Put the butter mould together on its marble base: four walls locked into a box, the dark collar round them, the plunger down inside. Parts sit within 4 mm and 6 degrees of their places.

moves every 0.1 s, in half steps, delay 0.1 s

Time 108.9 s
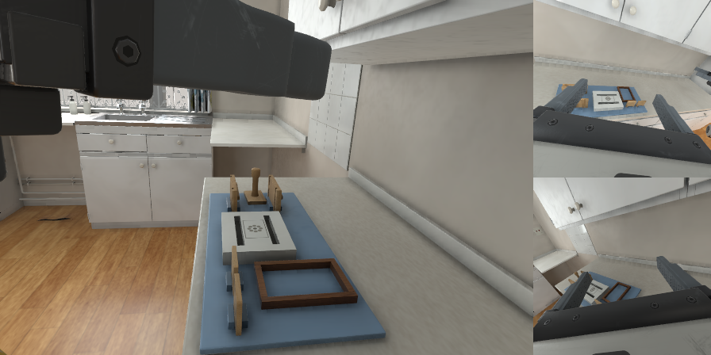C518 R494504295566507575575502434110e429566249 L416495426596521479480493402110e308520464

hold
B501500496
B504500486
B507500472
R501502499 B511500458
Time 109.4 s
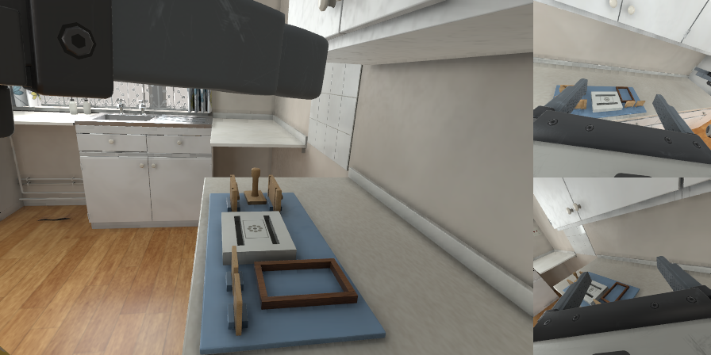C518 R493504290569507572572502430110e427566247 L421495424595521475476493403110e314520467

L501500499 B514499447
R500500497 B517499438
L504500499 B519499431
B520499426
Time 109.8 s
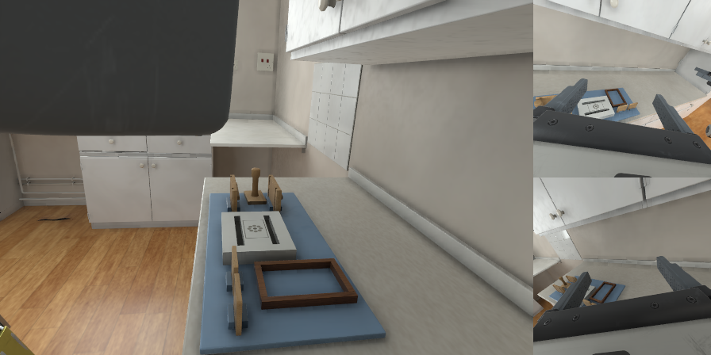C518 R488504269581507558558502419110e414566239 L441495414589521459459493409110e344520476

B520498425
L499500499 B519498427
B518499431
B516499438
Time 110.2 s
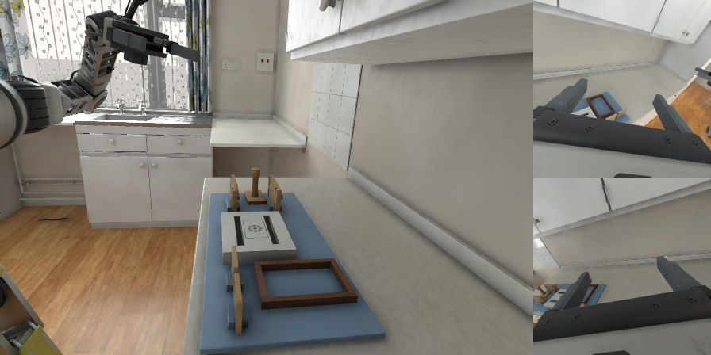C518 R476504246592507539539502408110e398566233 L462495398578521440440493420110e381520479

B513499448
B510500459
R500500500 B507500472
L499500504 B504500487
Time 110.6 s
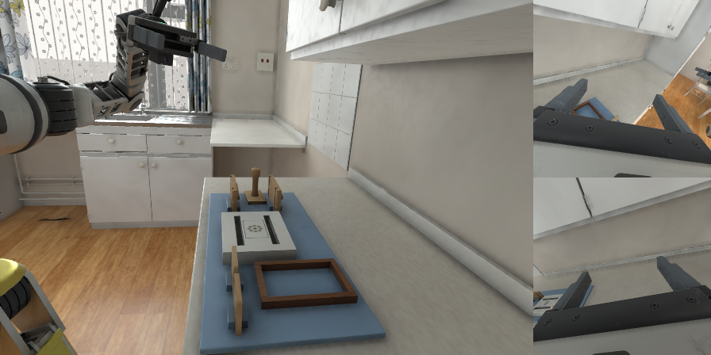C518 R467504234596507527527502404110e387566231 L472495386569521431431493428110e402520478

R503500503
hold
L499500501
hold
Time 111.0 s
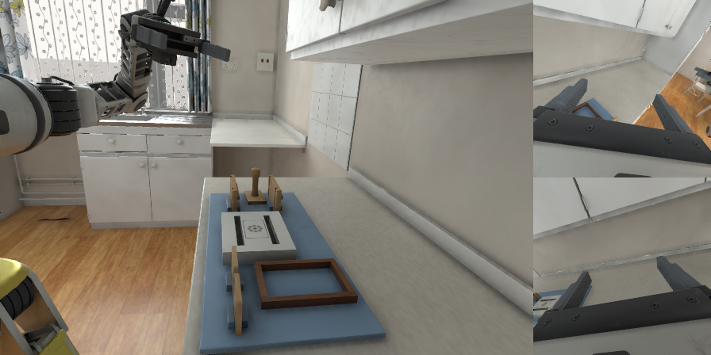C518 R467504234596507526526502404110e387566231 L473495386569521431430493429110e402520478

hold
L504506516501494501500
L510512533501488501492
L518520558503478503500
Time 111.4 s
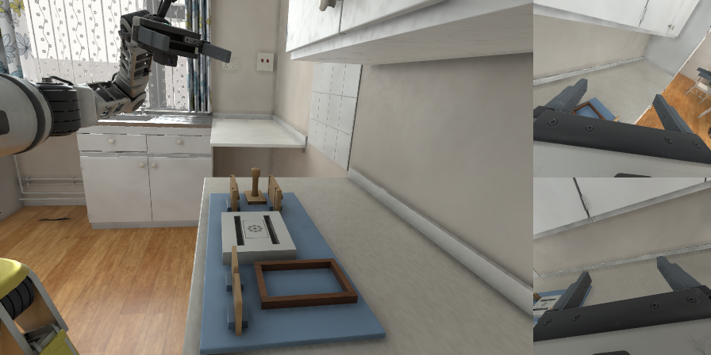C518 R467504234596507526526502404110e387566231 L473496389571522433433493427110e401520478

L525530582504470504490
L528536593506466506500
L528536593506462506493
L528536591504462507500
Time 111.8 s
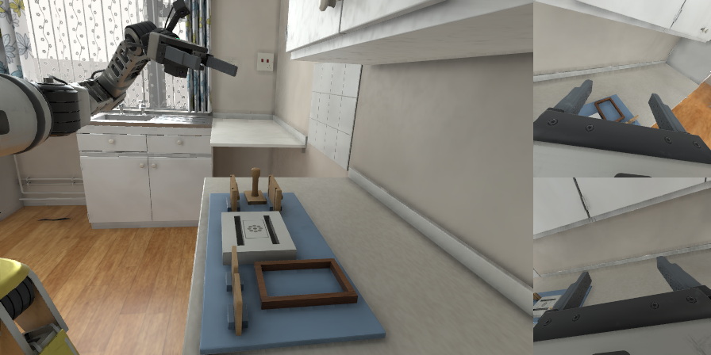C518 R467504234596507526526502404110e387566231 L480503408585526454454494411088e384519476

L528536588504462507493e462494493
L527536586503462506500e477494492
L527536583503460506494
L525536579503460508500
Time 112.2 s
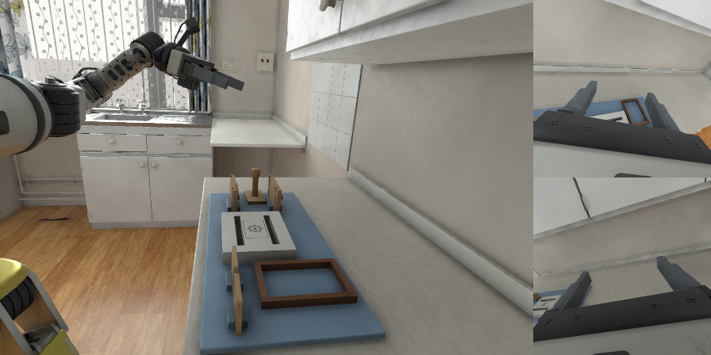C518 R467504234596507526526502404110e387566231 L486511427593531480481494402075e378517475

L524538575503462508493
L524536569501462507500
L521536566501462507493
L521536564500462508500
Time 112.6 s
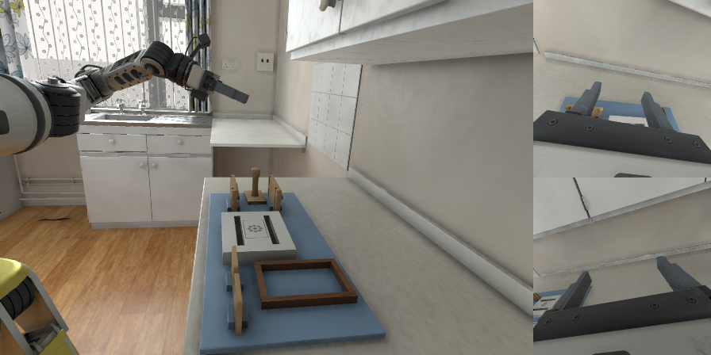C518 R467504234596507526526502404110e387566231 L490518440593536504506495400061e379516475

L521536558499462507493
L521536555499462507500
L520536551499462507493
L518538547499462507500
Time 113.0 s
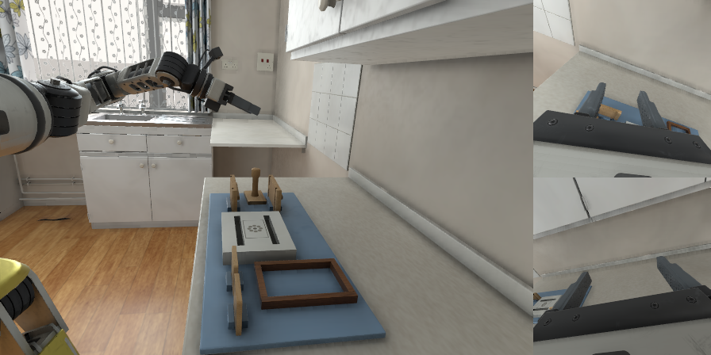C518 R467504234596507526526502404110e387566231 L496527454585542532537495407047e391517477

L516538544499462507494
L514536540499462507500
L516536535497462508493
L516536530496462507500
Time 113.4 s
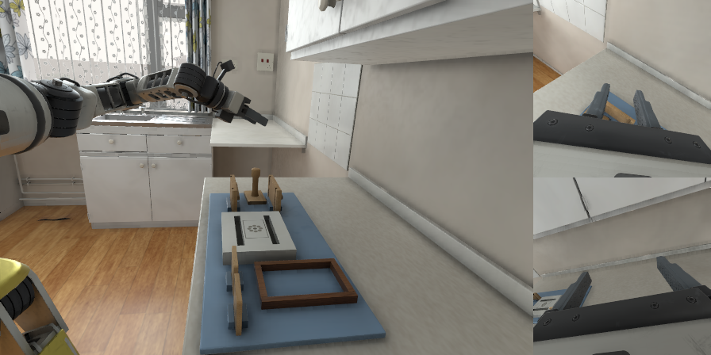C518 R467504234596507526526502404110e387566231 L499534462573546551559497419034e401520478

L516536527496462507497
L514536523496462507500
L513536518496462504500
L513536513496462504500
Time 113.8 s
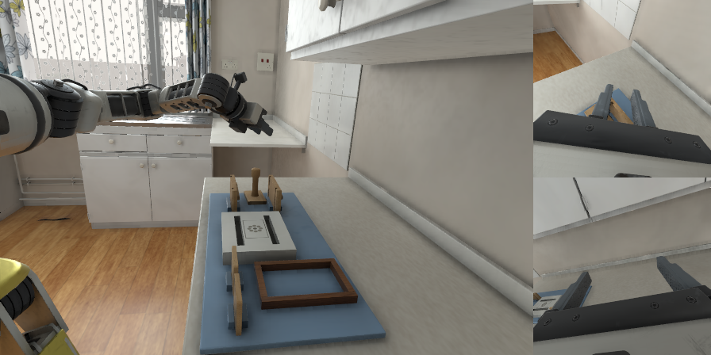C518 R467504234596507526526502404110e387566231 L502542468551552569582497442031e419528475

L513536510494462506500
L511536506494462506500e561516473
L511536503494462503500e555506473
L513536496494462503500e557490472
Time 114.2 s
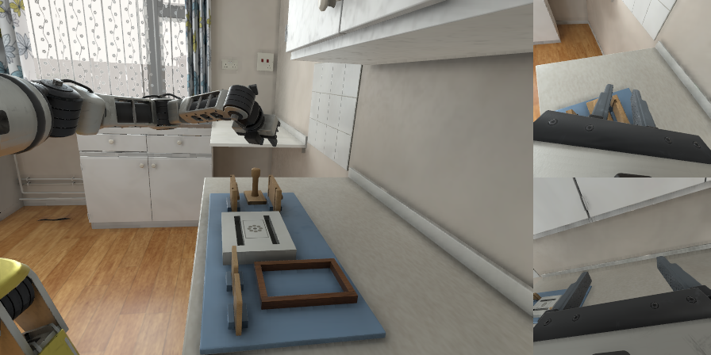C518 R467504234596507526526502404110e387566231 L505550470527557578595499468031e432532469

L513538490492462503500e554470472
L511534489492464503500e552454470
L510534487493464501500e550458467
Re501500501 L508536483493464501500e550470462
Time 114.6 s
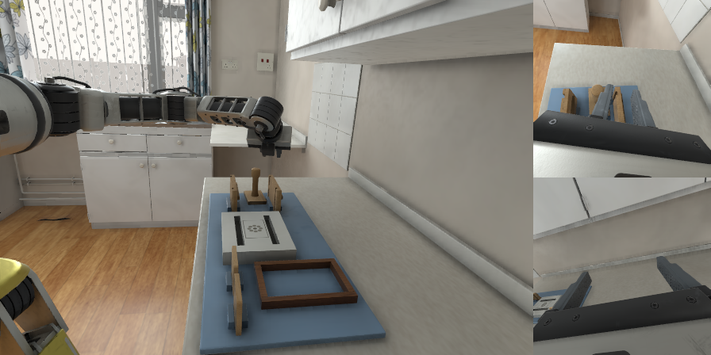C518 R467504234596507526526502404110e387566231 L507557468507561579600499492031e441526464

Re503500500 L508534480493466501500e545480460
L508524483494474500500e535492467
Re501500501 L504514487497484500500e521494479
L500508494
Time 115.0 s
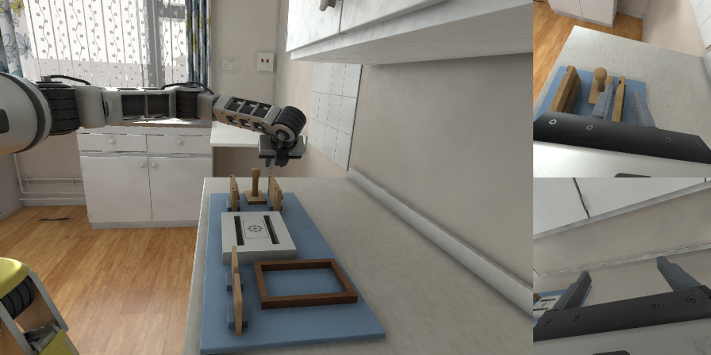C518 R467504234596507526526502404110e388566231 L509564464488564576599500515031e451521455

hold
L500500500
hold
L500502500
L501508501
Re501500499 L501516501e501498499
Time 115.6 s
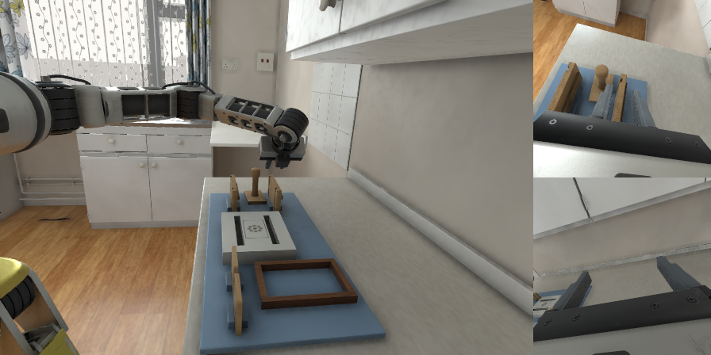C518 R467504234596507526526502404110e388566231 L509564464488564576599500516031e452522454

L503530503e504500496
L503542503499500499500e504506496
L501550504
L501548504
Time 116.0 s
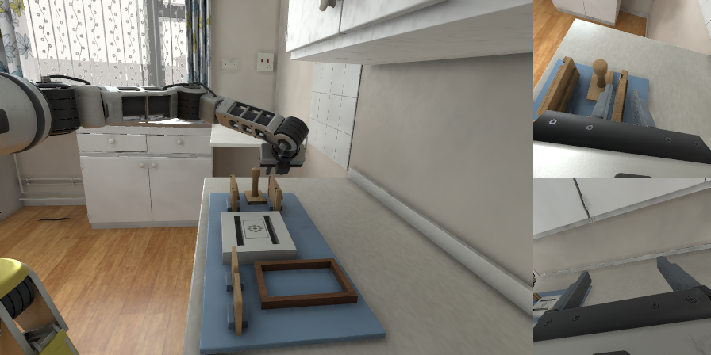C518 R467504234596507526526502404110e388566231 L509572464488564576599500516031e452523454

L501536504
L501524501
hold
hold
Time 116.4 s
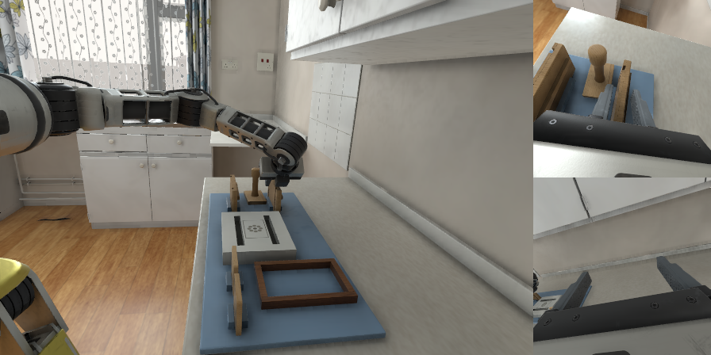C518 R467504234596507526526502404110e388566231 L510578465488564576599500516031e453525453

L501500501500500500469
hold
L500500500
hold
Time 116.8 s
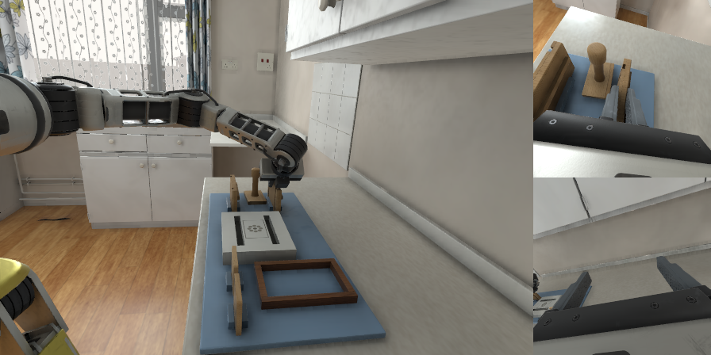C518 R467504234596507526526502404110e388566231 L510578465488564576599500516014e453525453

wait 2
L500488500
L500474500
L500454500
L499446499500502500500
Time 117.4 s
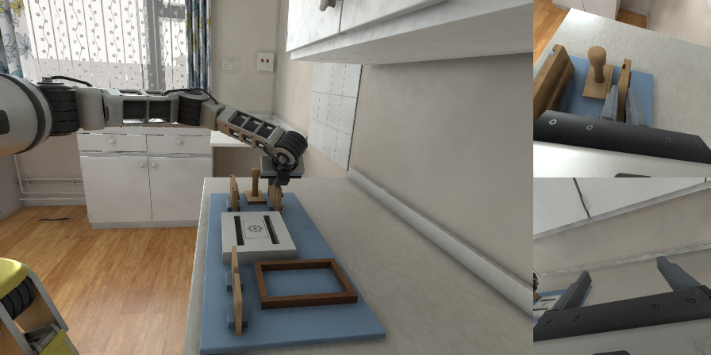C518 R467504234596507526526502404110e388566231 L510575465488564576599500516015e452523454

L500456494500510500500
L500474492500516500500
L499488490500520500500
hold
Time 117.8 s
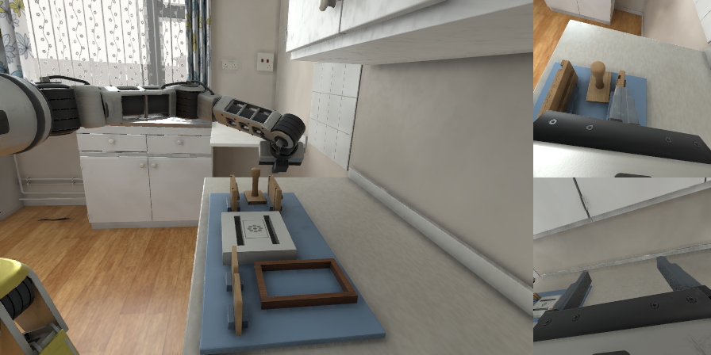C518 R467504234596507526526502404110e388566231 L510567464493565576600500509000e450521456

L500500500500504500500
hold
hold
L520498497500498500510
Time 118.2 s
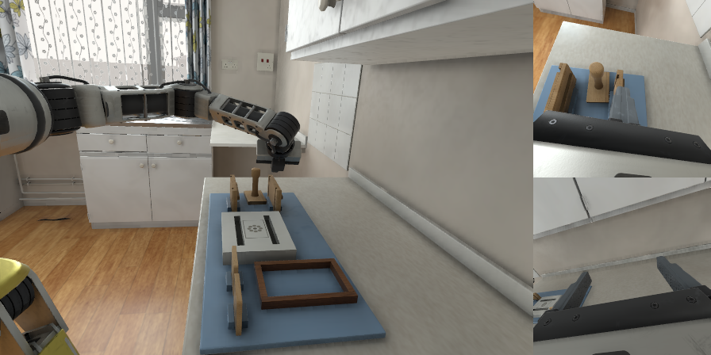C518 R467504234596507526526502404110e388566231 L510566463498565576600500503000e449520457

L537498497500494500531
L530498496500488500500
L508496497500484500500
L482494501500488500500e501490499
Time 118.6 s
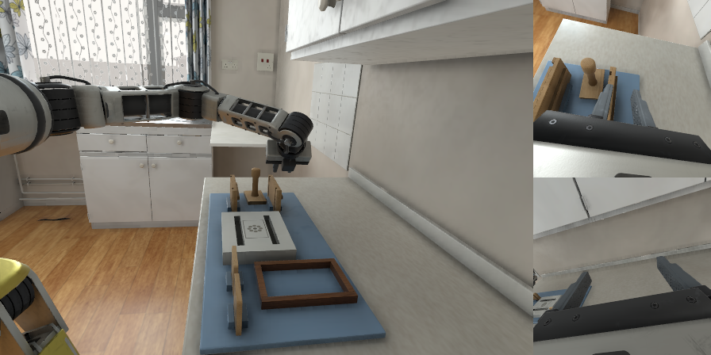C518 R467504234596507526526502404110e388566231 L515566463491565576599500511031e455521451

L465496501500492500500e484482516
L473498501
hold
hold
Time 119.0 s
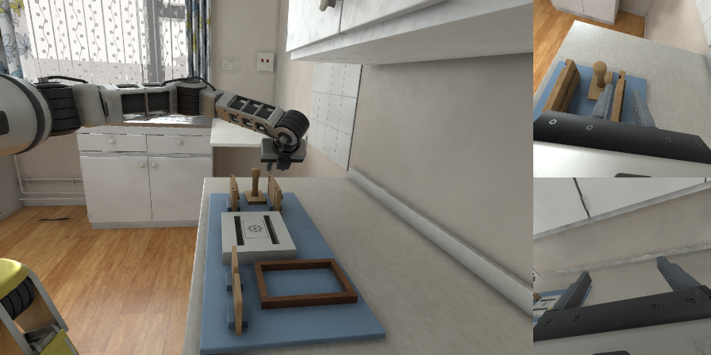C518 R467504234596507526526502404110e388566231 L510565463489565575599500515031e452518453

L500500500
L499500501
L499506501
L499516501
L499530504501498501500
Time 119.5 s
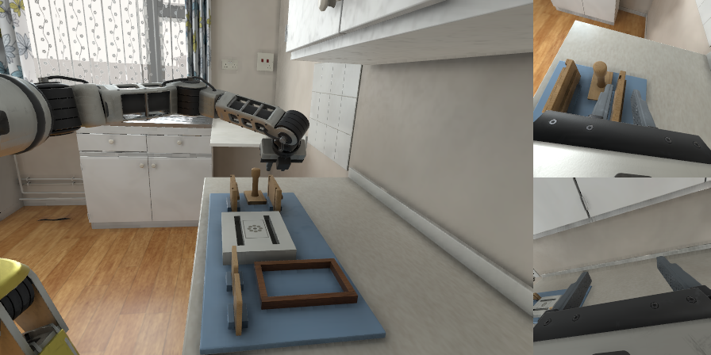C518 R467504234596507526526502404110e388566231 L510566463489565575599500515031e452519454

L500540508
L500544508
L497542508
L499532507
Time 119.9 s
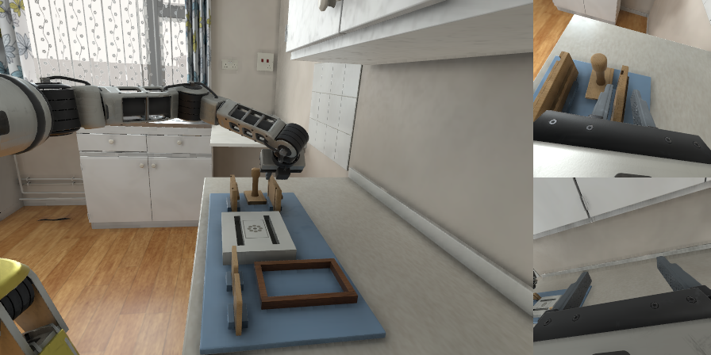C518 R467504234596507526526502404110e388566231 L509575465488564576599501516031e453523453

L500520503
L500510500
hold
hold
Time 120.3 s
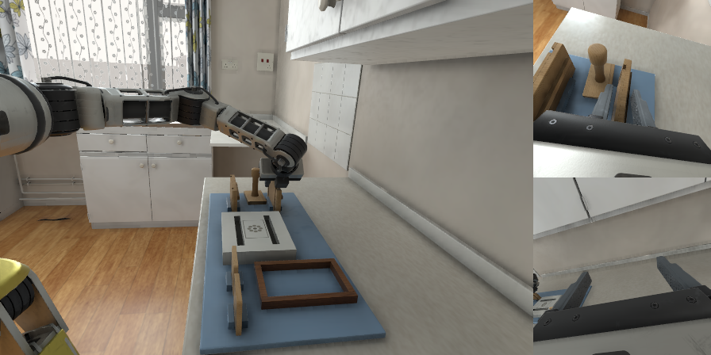C518 R467504234596507526526502404110e388566231 L509578465488564576599500516031e453524453

L500500500500498500469
hold
hold
L500500500
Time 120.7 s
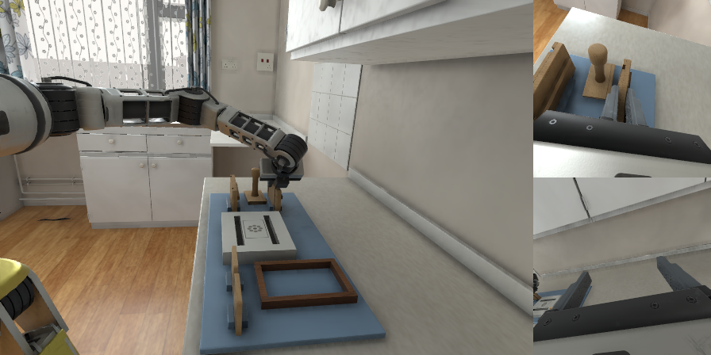C518 R467504234596507526526502404110e388566231 L509578465487564576599500517014e453524453

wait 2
L500488500
L500474500
L500454500
L499444499501502499500
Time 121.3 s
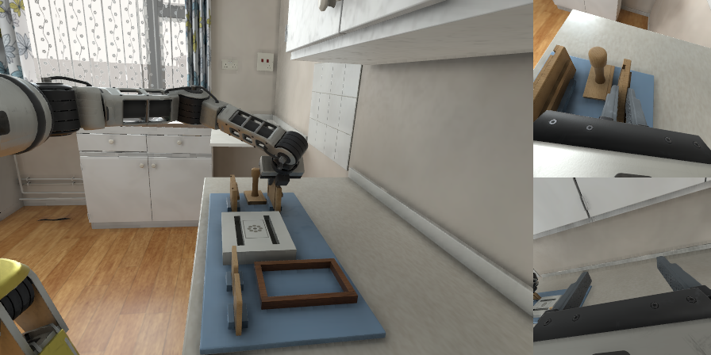C518 R467504234596507526526502404110e388566231 L509575465487564576599501516014e453522453

L500454494501510499500
L500474492500516500500
L499488487500526503500
L499496482500534500500
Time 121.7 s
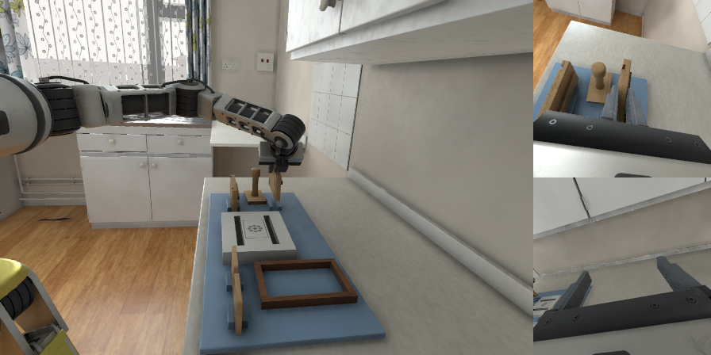C518 R467504234596507526526502404110e388566231 L509567464492564576600500510014e451519455

L499500479500536500500
L499500479499538501500
L499500479499538501500
L497500477500538500500e467490524
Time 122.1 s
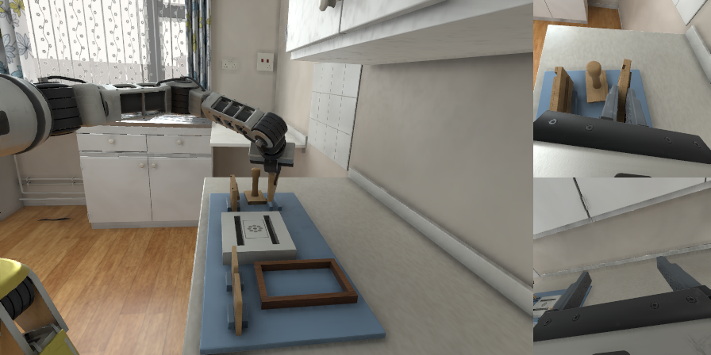C518 R467504234596507526526502404110e388566231 L509566460515564575598501480014e443519462

L497500477500538500500e472496520
L499500476499538501500e466498523
L497502477499538501500
L499500476499538501500
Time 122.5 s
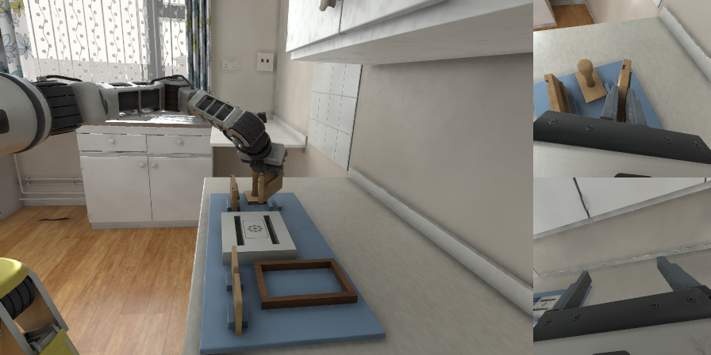C518 R467504234596507526526502404110e388566231 L508567455536565567588501452014e436518467

L497498475499538501500
L497498475500538500500
L496500473500538500500
L494500475500538500500
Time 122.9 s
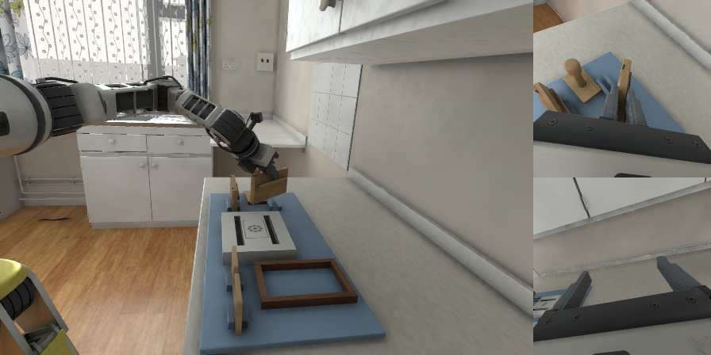C518 R467504234596507526526502404110e388566231 L508567449553565554571501429014e428519471

L494500475500538500500
L496500473499538501500
L496500473499538501500
L494500472500538500500
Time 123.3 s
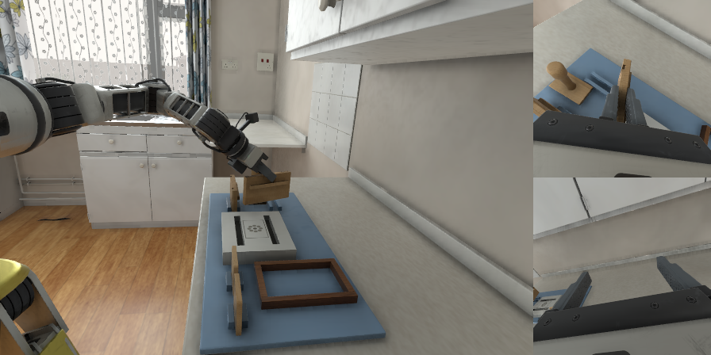C518 R467504234596507526526502404110e388566231 L507567443566566537548501412014e419522475

L493500473500538500500
L493500473499538501500
L493500473499538501500
L492500472500540500500
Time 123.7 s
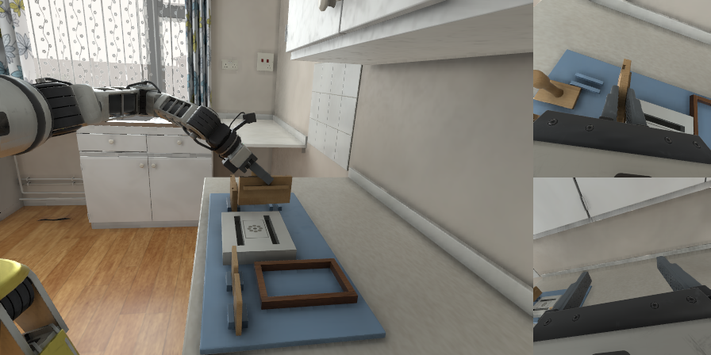C518 R467504234596507526526502404110e388566231 L505567437573566517521501402014e411524477

L492500472500540500500
L490500473500538500500
L490500473500538500500
L490500473501538501500
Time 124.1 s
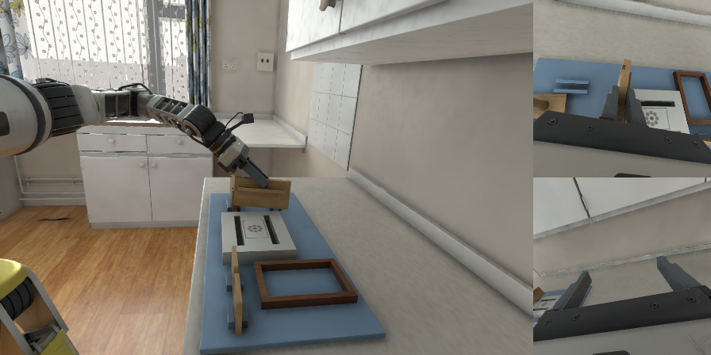C518 R467504234596507526526502404110e388566231 L503567431575567495492501400014e404526478

L490500473501538501500
L489500472499538501500
L489498472499538501500
L487498473501540501500
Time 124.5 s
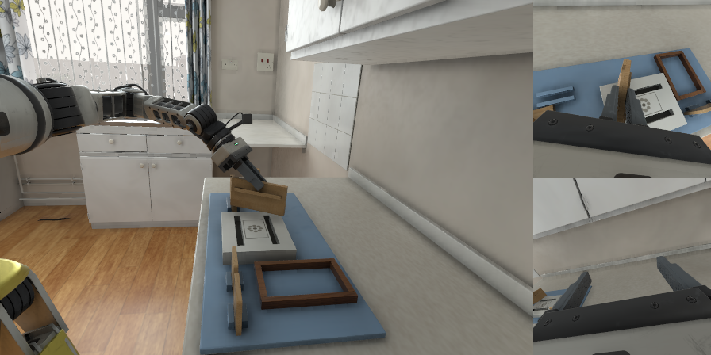C518 R467504234596507526526502404110e388566231 L501567426570567477468501405014e402526478

L487500473503540500500
L487500473500538500500
L486500472500538500500
L484500473500540500500
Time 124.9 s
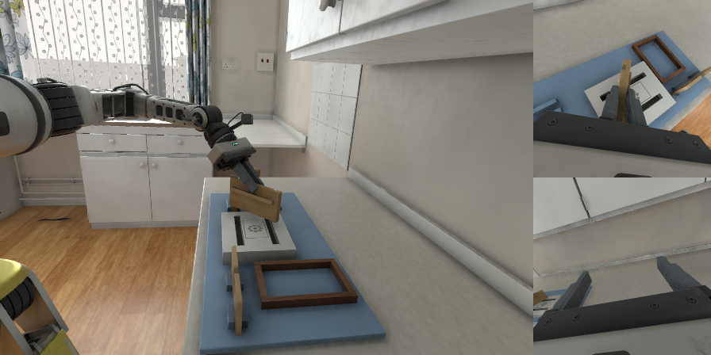C518 R467504234596507526526502404110e388566231 L498567420559568456439501420014e402526478

L486500475500540500500
L486500475501540501500
L484500473501538501500
L483500475500538500500
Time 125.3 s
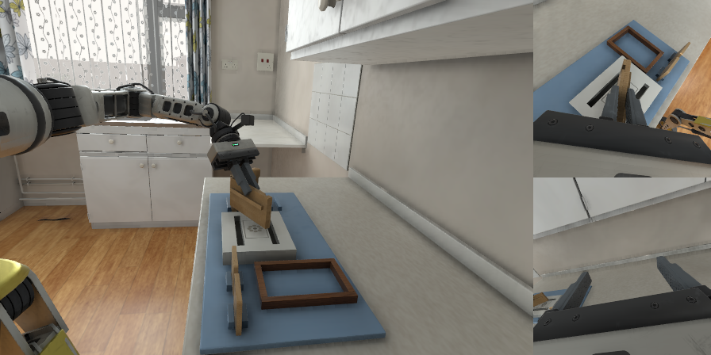C518 R467504234596507526526502404110e388566231 L495567414543568441419501442014e407525477

L484500476500538500500
L484500476501540499500e534488494
L486504477501538499500e534488494
L486508480500534500500e531490492
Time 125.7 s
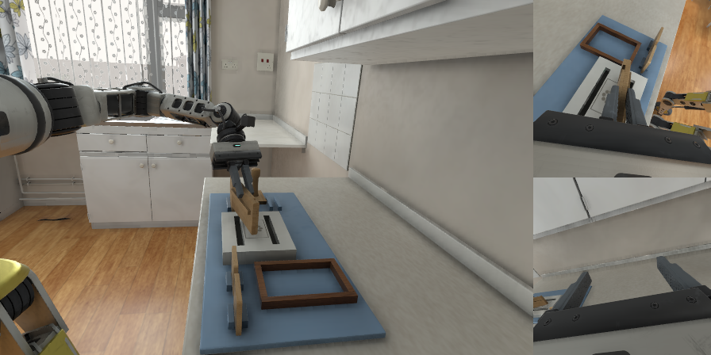C518 R467504234596507526526502404110e388566231 L491567409525568431405501467014e413523476

L489510486500526500500e525494494
Re500500500 L493508490500516500500e518494496
L496506496
L499500499500502500500
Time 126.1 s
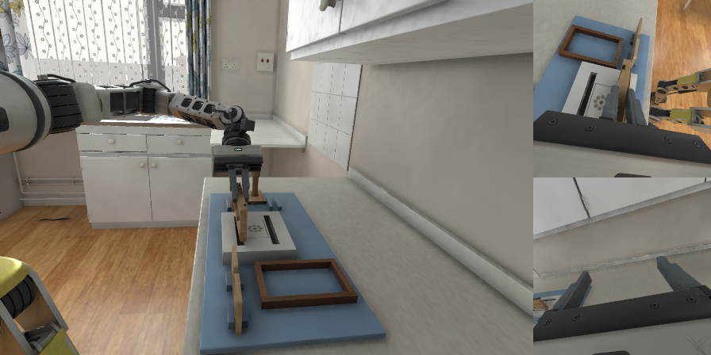C518 R467504234596507526526502404110e388566232 L489569406513568428401501483014e417522475

hold
hold
L499504501
L499508501500502500500
L499510501
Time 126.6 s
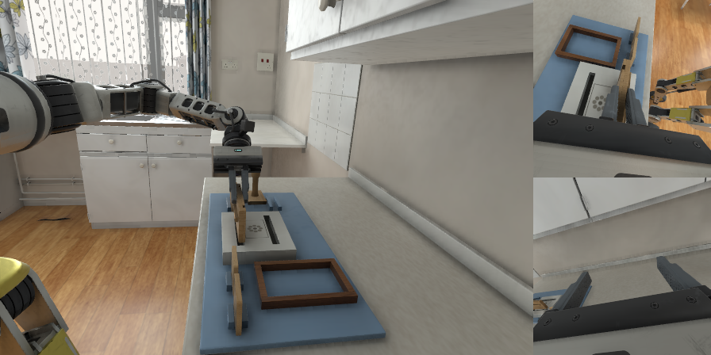C518 R467504234596507526526502404110e388566232 L489570406512568428401501484014e417522475

L500510500
L501508499
L500504497
L500500497
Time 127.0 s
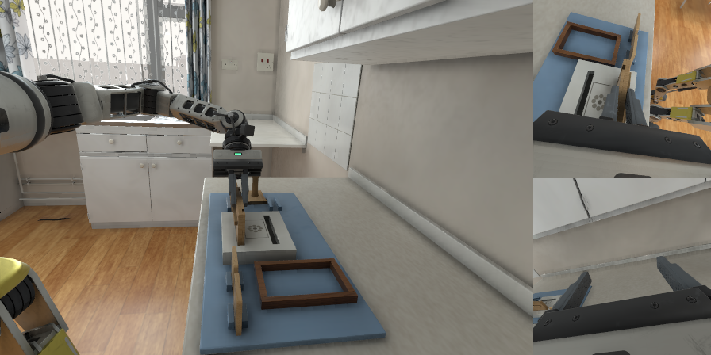C518 R467504234596507526526502404110e388566232 L489571406512568428401501485014e418522475

L500500497497500500500
L500502500496500499500
L500506503494500500500
L499510504494500500500
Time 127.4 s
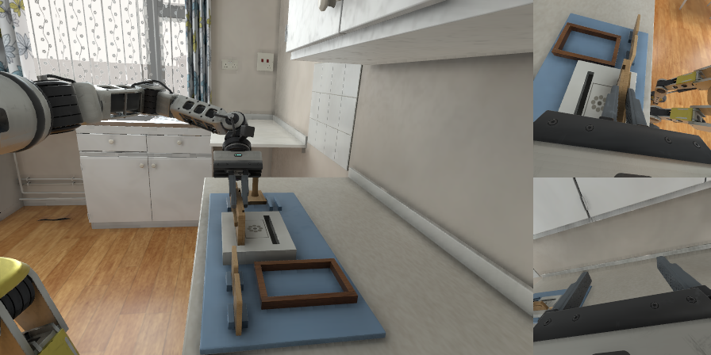C518 R467504234596507526526502404110e388566232 L489572406512567427401501485014e418522475

L499512504494498500500
L499512504
L500512503
L500508500500500500500
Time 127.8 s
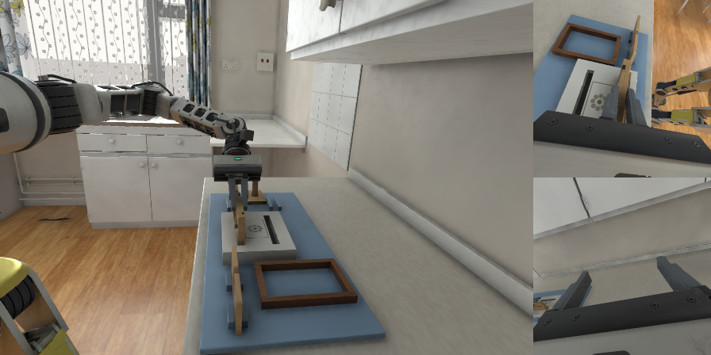C518 R467504234596507526526502404110e388566232 L489574406513564424401501485014e417523475

hold
hold
L500506500501500501515
hold
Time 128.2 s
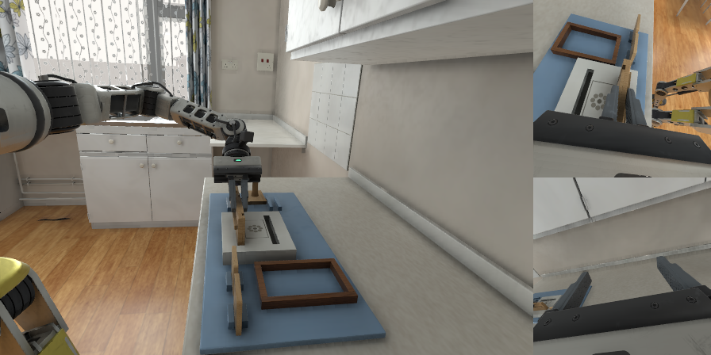C518 R467504234596507526526502404110e388566232 L489575407512564424401501485022e417523475

hold
hold
hold
L500498500
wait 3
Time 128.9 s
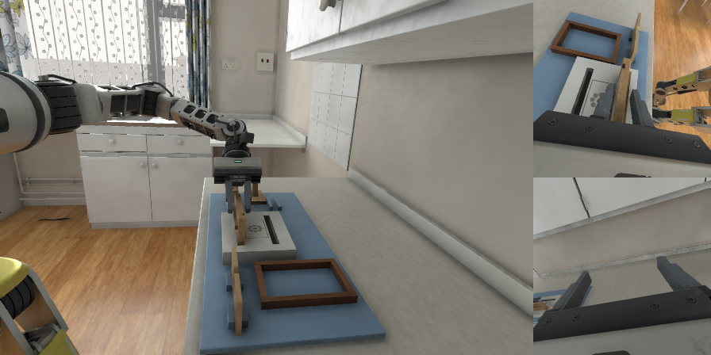C518 R467504234596507526526502404110e388566232 L489575406512565425401501485029e418523475

L500488500
L499474504
L496462521499500499500
L493460544
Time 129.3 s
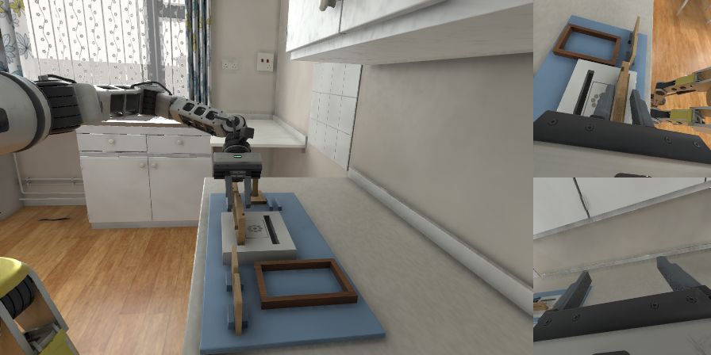C518 R467504234596507526526502404110e388566232 L489571407512564425401501485029e417523475

L487470572497500500500
L484484592496500501503
L483494602494500500500
L482498603
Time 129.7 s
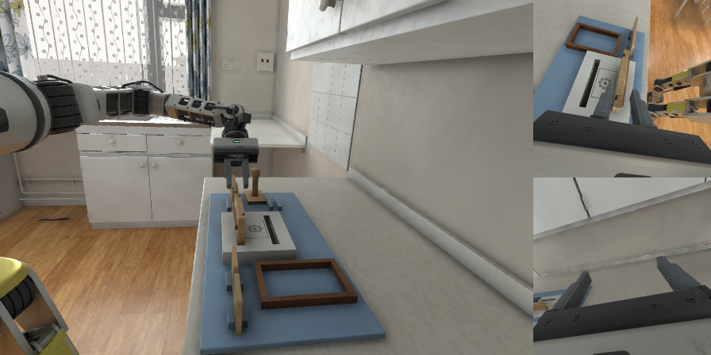C518 R467504234596507526526502404110e388566232 L486566427513562423401501484029e407524477

L482500603496502501500
L482500603496502501500e493506501
L483500599494500500500e500506500
L484500592e507502499
